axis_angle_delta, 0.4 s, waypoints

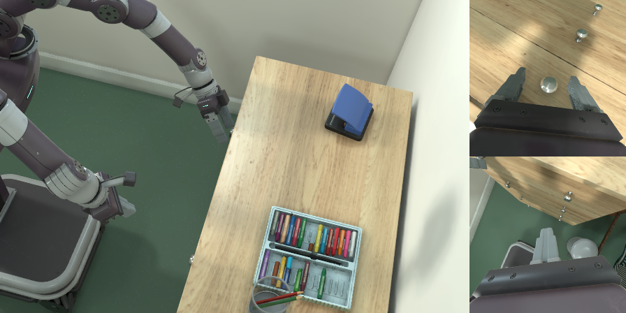R 518 -206 258, 39 27 -88, 57 -82 0, 0. L 650 197 68, 55 -35 -76, 0 91 -42, 80. Camera 825 -795 1490, -8 54 -84, 97 24 7

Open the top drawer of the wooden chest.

right position: 2.0 -0.7 0.8; rotation: 0.51 0.09 -0.85 22.6
left position: 1.7 -0.4 -1.4; rotation: -0.06 -0.92 0.38 0.4
